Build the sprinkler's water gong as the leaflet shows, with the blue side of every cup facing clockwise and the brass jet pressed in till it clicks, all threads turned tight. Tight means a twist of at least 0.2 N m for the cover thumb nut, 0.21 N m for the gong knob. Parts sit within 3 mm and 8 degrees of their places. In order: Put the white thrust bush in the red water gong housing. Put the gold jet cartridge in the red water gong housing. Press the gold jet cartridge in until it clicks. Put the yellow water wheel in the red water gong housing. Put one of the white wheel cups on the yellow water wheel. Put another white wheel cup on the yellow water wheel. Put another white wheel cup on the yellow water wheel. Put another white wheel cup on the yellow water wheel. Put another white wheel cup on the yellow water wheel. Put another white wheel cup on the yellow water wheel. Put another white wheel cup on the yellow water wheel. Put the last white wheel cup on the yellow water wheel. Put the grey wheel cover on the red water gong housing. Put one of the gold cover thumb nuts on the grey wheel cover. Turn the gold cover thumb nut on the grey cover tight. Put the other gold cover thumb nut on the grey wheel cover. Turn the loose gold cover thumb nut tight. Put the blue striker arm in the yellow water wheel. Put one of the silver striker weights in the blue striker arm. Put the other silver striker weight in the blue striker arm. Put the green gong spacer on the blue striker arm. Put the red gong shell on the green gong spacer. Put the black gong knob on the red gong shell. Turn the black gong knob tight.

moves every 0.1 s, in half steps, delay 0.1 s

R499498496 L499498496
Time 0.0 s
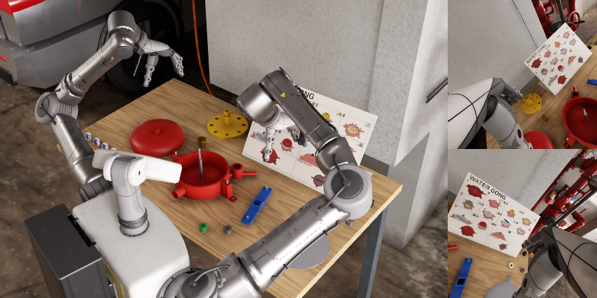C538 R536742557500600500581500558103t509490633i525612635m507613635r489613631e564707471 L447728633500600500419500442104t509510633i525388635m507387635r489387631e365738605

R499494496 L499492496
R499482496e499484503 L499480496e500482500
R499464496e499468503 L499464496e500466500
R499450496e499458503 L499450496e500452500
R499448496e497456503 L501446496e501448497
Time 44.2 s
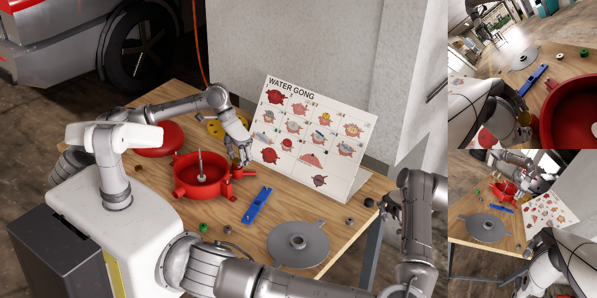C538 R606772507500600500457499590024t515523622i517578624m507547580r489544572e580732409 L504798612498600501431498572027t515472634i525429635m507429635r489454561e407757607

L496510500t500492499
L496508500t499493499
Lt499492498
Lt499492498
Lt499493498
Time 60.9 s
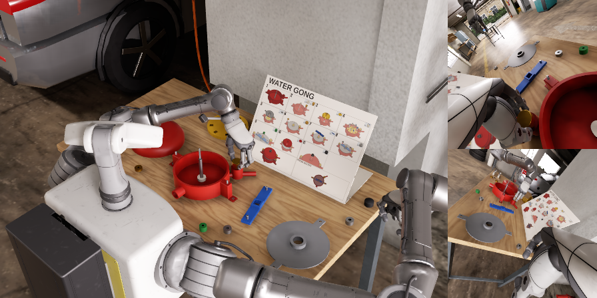C538 R606772507500600500457499590024t515523622i517578624m507547580r489544572e580732409 L505800612492600505431491572027t515473634i526430635m507431635r489454560e410756607

L496506500t496486497
Lt497481495i498510497m499506498r500500501
Lt500466488i497518494m499513495
Lt503453479i496525491m499520491
L496510498t503453478i496525490
L496512498t503454478i495526490m498520491
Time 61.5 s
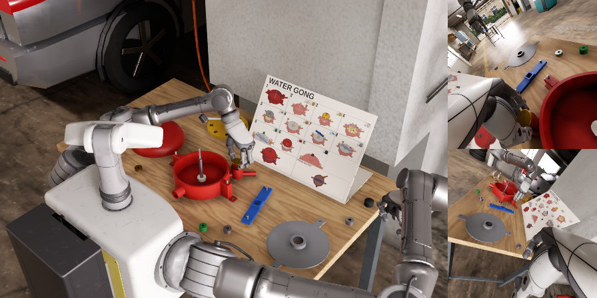C538 R606772507500600500457499590024t515523622i517578624m507547580r489544572e580732409 L505800613492600505431491572025t515472633i527430635m507432635r489454561e411756607

L496514498t503454478r500500499
L496510498t503454478
L496512498t503455478i494527489
L496514498t503455478
Lt503455478
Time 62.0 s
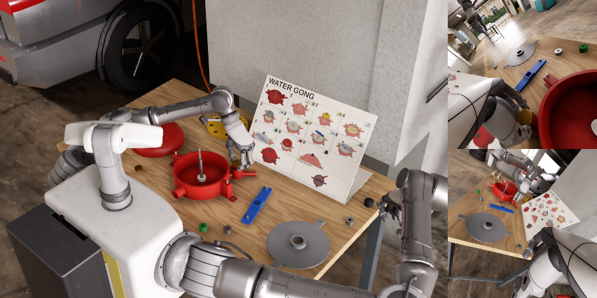C538 R606772507500600500457499590024t515523622i517578624m507547580r489544572e580732409 L505801613492600505431491572023t515471633i527430636m505433634r489454560e411757607

Lt503455478
Lt502455478
Lt502455478
Lt501464486i496521492m501515494
L496512498t500487497i499507498m501505498
L496508498t500501500i500499500m499500500
L496504500m499499500
L496498500i500499500
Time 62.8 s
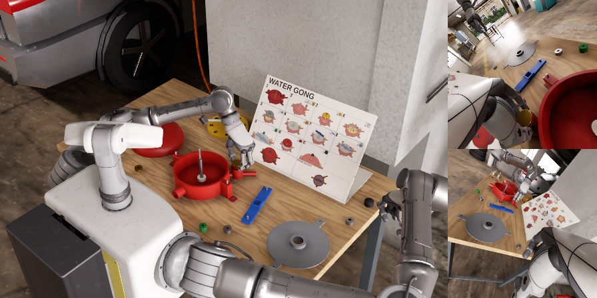C538 R606772507499600500457499590024t515523622i517578624m507547580r489544572e580732409 L505802612492600505432491572027t515474634i527429636m505433634r489454560e411757607

L496496500t500499500i500499500m500498501
L496494500t500501500i500497500m500496501
L494486499498500496500t499504500i499493500m501491501r500501503
L494478499495500492500t499507500i499492500m502488500r500502506
L494472501495500490500t499504500m502492500r500503507
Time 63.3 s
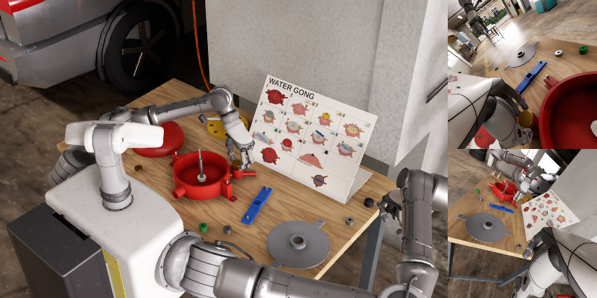C538 R606772508499600500457499590024t515523622i517578624m507547580r489544572e580732409 L504800612494600504431493572036t514477634i526423636m505425635r489455562e410756607

L494468501495498488500r500501506
L494480501495498492500r500500505
L496492500
Lr500500502
hold
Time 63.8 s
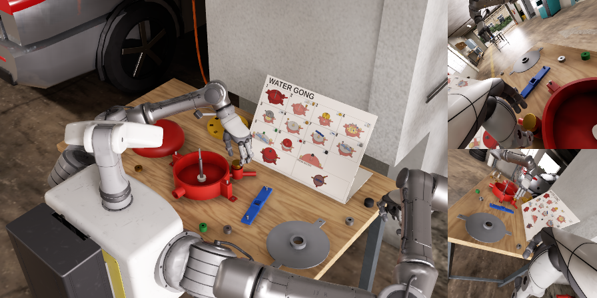C538 R606772508500600500457500590024t515523622i517578624m507547580r489544572e580732409 L504795613500600500430500572044t514480634i526419636m507420635r489456571e407756607

Lt500499500i500503499m500501500
Lt501495500i500507499m500505500
Lt501492500i500509500m500508500
Lt502490500i500510500m500510500
Lt502490500i500511500m500511500
Lt501491501i500505500m500507500
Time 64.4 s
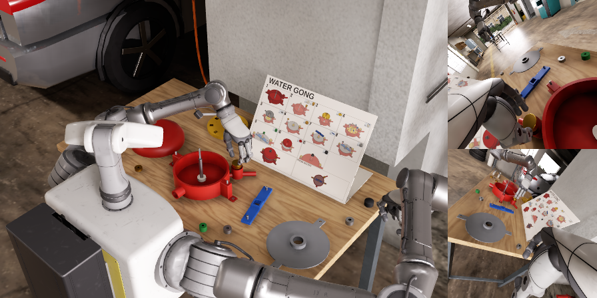C538 R606772508500600500457500590024t515523622i517578624m507547580r489544572e580732409 L504795613500600500430500572028t515472634i526428635m506428635r489456571e407756607

Lt501493501i500505500m500505500
Lt500498500i500503500m500503500
Lt500499500i500501500m500501500
Lt501492498i499504499m500504499r500500499
Lt500499500i500501500m500501500r500500501
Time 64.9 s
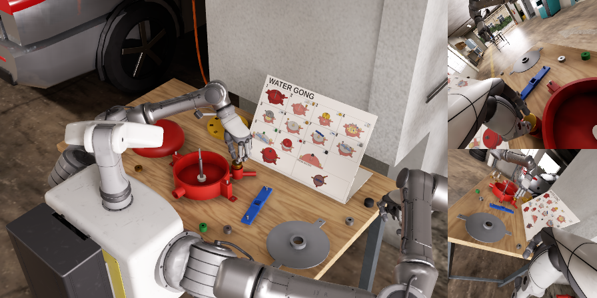C538 R606772508500600500457500590024t515523622i517578624m507547580r489544572e580732409 L504795613500600500430500572010t516463634i526437635m506436635r489456571e407756607

L498506498t500495498i500503499m500503499r500500499
L498512498t499503501i500499501m500499501r500500501
L498514500
L496514500
L496520500m500499500
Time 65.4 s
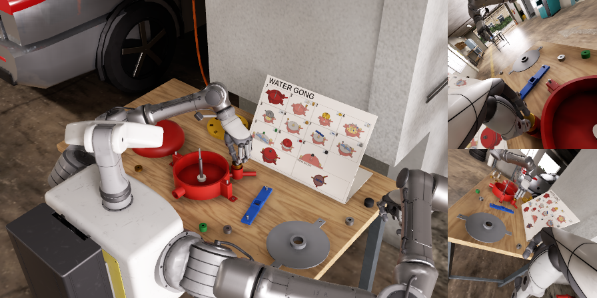C538 R606772507500600500457500590024t515523622i517578624m507547580r489544572e580732409 L504797612500600500430500572005t517459634i525438636m506438635r489456572e407757607

L498526500
L498532500t500503501
L498536502m501497501
L498536502i501498500
Li501497500
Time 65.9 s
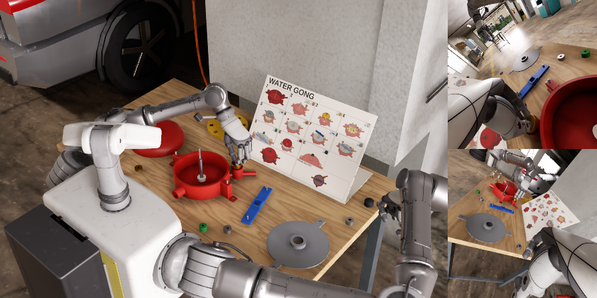C538 R606772507500600501457499590024t515523622i517578624m507547580r489544572e580732410 L504797612500600501430500572006t517462634i525440635m507439634r489456572e407758607

Lt500501500i501496501m500496502
hold
L496536502498502500500i501496502m500495503
L496538502i501495502
L498540502m501494503
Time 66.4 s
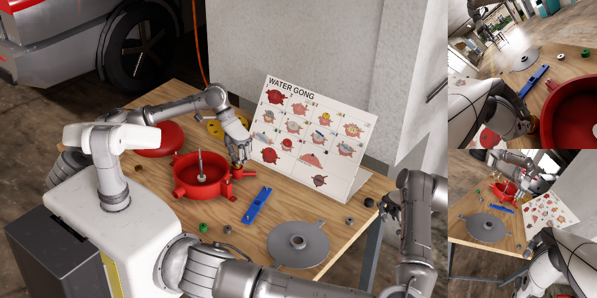C538 R606772507500600501457499590024t515523622i517578624m507547580r489544572e580732410 L504798612500600501431500572007t517462634i525439635m507439634r489456572e407758607

L496532500i501495502
L496534500m500497502
L496536500m500497502
hold
L496536500i501494502
Lt499503502
hold
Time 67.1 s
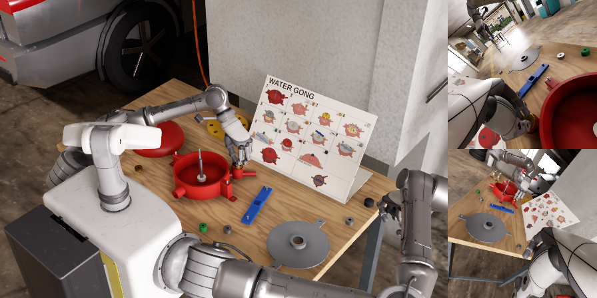C538 R606772507500600501457499590024t515523622i517578624m507547580r489544572e580732410 L504799613500600501431500572007t517460634i525438635m507437636r489456572e408758606

L496540500i502493502
L496542498
Lt499505501
hold
Lt499506501m500498501
hold
Lt499507501i502491501m500496501
L496532500t498511501i501486501m500492501
L496516500t497516501i501482501m499487501
L496484500498498500500t496522501i501478501m499483501
